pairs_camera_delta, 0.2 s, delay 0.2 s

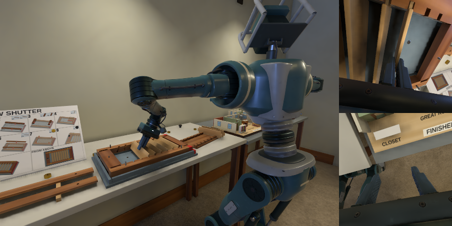R 621 10 1151, 0 98 19, 84 -11 53, 63. L -147 178 805, -44 89 -7, -70 -39 -59, 5. Base. Camera 388, 0 -98 -19

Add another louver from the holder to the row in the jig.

R: position x=+0 y=+0 z=+0 | L: position x=-5 y=+7 z=+0 rotation rx=-2.7 ry=-1.5 rz=-2.2 grip=-5 | base forward=+0 left=+0 turn_left=+0.0
